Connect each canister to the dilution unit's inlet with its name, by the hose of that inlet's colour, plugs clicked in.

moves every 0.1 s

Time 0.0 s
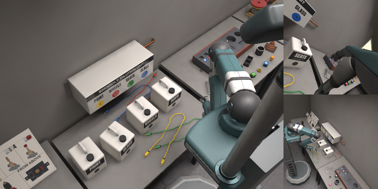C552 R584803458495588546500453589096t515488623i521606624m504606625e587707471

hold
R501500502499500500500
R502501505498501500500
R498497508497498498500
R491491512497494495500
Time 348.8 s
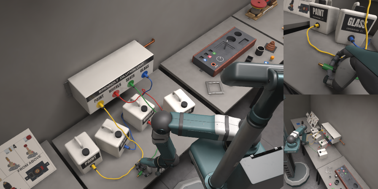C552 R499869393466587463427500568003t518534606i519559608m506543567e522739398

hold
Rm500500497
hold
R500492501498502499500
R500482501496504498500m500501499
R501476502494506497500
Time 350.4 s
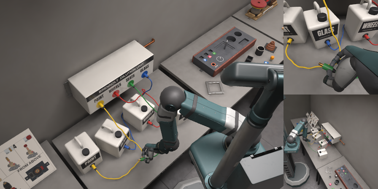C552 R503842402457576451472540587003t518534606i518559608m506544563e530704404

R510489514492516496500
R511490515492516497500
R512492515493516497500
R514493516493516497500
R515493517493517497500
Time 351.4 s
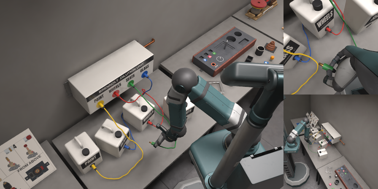C552 R519834420437570466530562572003t518534606i518559608m506544563e541692417

R526500523496518498500
R528501524497517499500
R531502525497518499500
R535503527497518499500
R539504529498518499500i502489494m500501499
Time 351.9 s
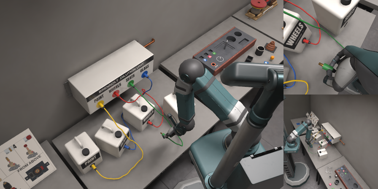C552 R534834433430569484553566554003t518534606i518559608m506544563e549692430

R542506529499517499500
R544508530500516499500
R544510529501513499500t501512493i503487492
R545512528502510498500t501515492i503485490
R545517527503507497500t501517490i503483488
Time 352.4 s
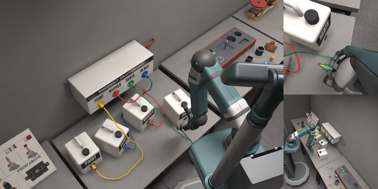C552 R557839449430571504567564538004t518534606i521559608m506545562e566698449

R543521526504504497500t502519489i501481487
R538525524504501496500t503521487i503479485
R531527522504498496500
R522526519503496496500
R514524518502495496500i505480485
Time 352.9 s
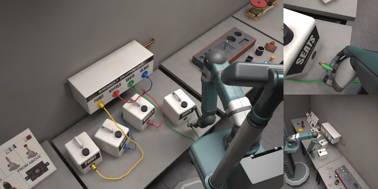C552 R574853461435575508571557542003t518534606i518559608m506545562e582713463

R507519516502496497500t502520488i505481486
R501513514501497499500t501516491i503484489
R499507509501498499500t501512493i503487492m500501498
Rt500509495i502490494m500500499
R501500501500500500500
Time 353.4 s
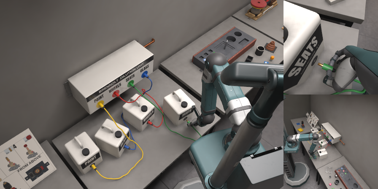C552 R575859467436577506570554546004t518533606i521559608m506546561e585718465

hold
R500500500
hold
hold
R500500502502501501500
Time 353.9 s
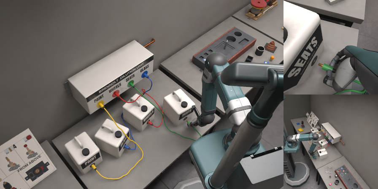C552 R575859467436577506570554546004t518533606i519559608m506545561e585718465

R499500504504503502500
R497501506504503502500
R496501507503502502500
hold
hold
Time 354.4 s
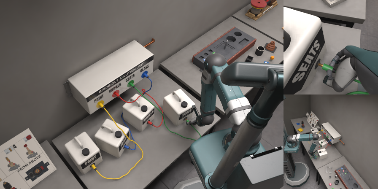C552 R574859470434574513570554547004t518533606i519559608m506545561e584720465

R500500500
hold
hold
R499499501
hold
R499500502
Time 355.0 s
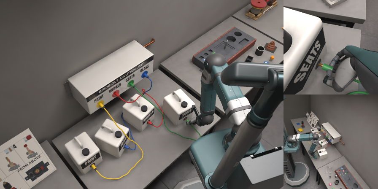C552 R573859471434574513570554546004t518533606i519559608m506545561e584720465

R498500503
R498500503
R498500503
Rt501511494i502488492m500500501
Rt502514493i503486491
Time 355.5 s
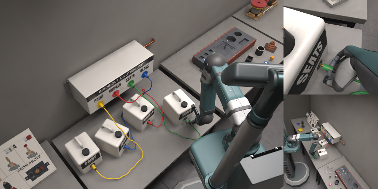C552 R573859471434574513570554546004t518533606i518559608m506545562e584720465

Rt502516491i503484489
Rt502518490i504482488
Rt503521487i505480485
hold
Rt503523487i505478485
hold
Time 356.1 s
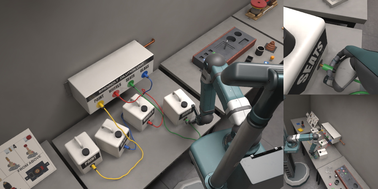C552 R573859472434574513570554546004t518534606i518559608m506545562e583720465

R496500507500499500500
R474501540500496500500
R452501573501493500500
R456500568501494500500
R474500540
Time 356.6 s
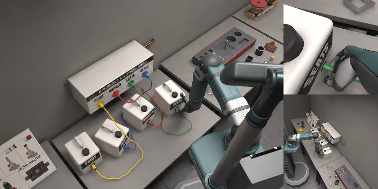C552 R557860494434574507566554551003t517534606i518559609m506545562e578719463

R492499513t503522485
hold
R498500503
hold
hold
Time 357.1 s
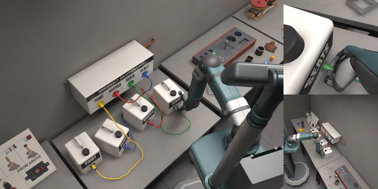C552 R556860496433574507566554552003t517534606i518559609m506545562e577719463

R501500499
R501500498
R502500498t503520487i505479485
Rt503516490i504482488m500500499
Rt502514491i503484490
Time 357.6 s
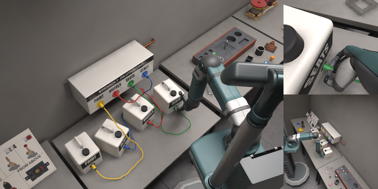C552 R556860496433574507566554552003t517534607i518559609m506545562e578719463

Rt502517490i504482488
Rt501514492i502485491m500500501
Rt500505497i500495497
Rt499499500i499501500m500500501
Rt499497501i497503499m500500499
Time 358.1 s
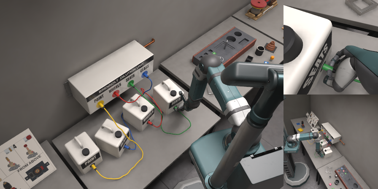C552 R557859496433574508566554552005t517533607i519560609m506545562e578719463

Rt499495501i499505500m500500499
Rt499489501i498511499m500499505
Ri498508499m500498508
Rt500496499m500500507
Ri499500499m500500506
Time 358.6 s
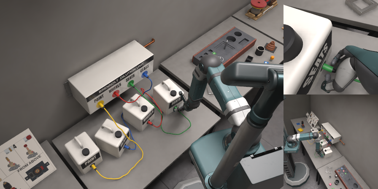C552 R557860496433574508566554552019t517523607i517570608m506544569e578719463

Ri500499500m500500505
hold
Rt500501500
Rm500500501
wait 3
R500499500
R503495499
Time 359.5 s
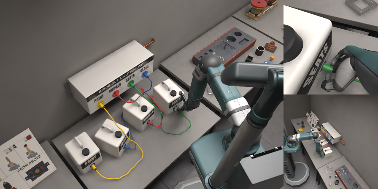C552 R557859496433574508566554552017t517524607i517569608m506544574e578719463

R507489499500501500500
R513479498500503500500
R517472498500504500500
R512481498500503500500
R504494499
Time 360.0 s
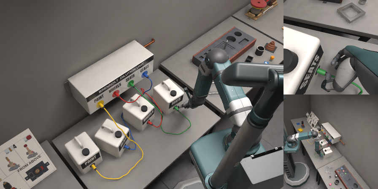C552 R563850495434574511569554549017t517524607i517569608m506544574e582709461

hold
hold
hold
hold
R503485497500499500500t499490502i499510501
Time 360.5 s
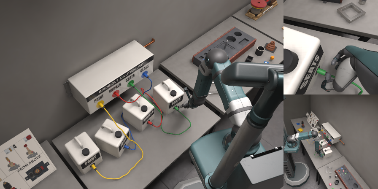C552 R563849495434574511569554549018t517524607i517570608m506544574e582709461

R504469492501498499500
R497461486502493498500t499492501
R487458483503489498500
R482457481503488498500
R483455481503487497500
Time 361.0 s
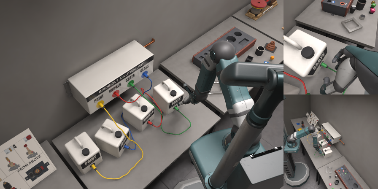C552 R559827486436576504561549562032t516515608i516579609m506544574e582689451

R485454481503487497500
R485455481503488498500
R484455480503488498500
R483455480503487498500
R482455480503487498500
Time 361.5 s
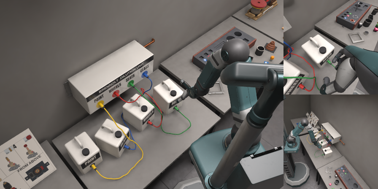C552 R552802476440579494547542578032t516514608i516579609m506544574e585668430

R482455480503487498500
R483456481503487498500
R484458482503487498500
R486464484503489498500
R489473487502492499500
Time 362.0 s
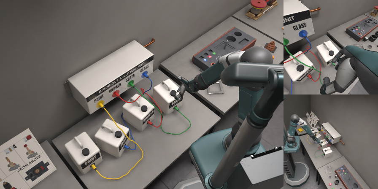C552 R546781467445582487531535588032t516514608i516579609m506544574e593656406

R493485493501495499500
hold
hold
hold
hold
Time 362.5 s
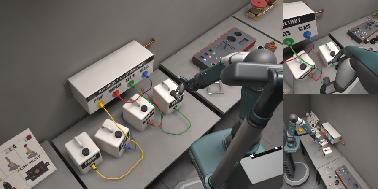C552 R544778465446583485527534590032t516514608i516579609m506544574e595655402

hold
hold
R499500500
hold
hold
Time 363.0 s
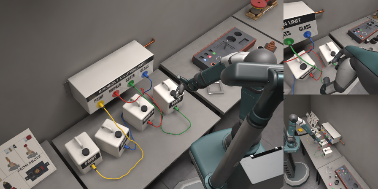C552 R544778465446583485527534590032t516514608i516579609m506544574e595655402

hold
hold
hold
hold
hold
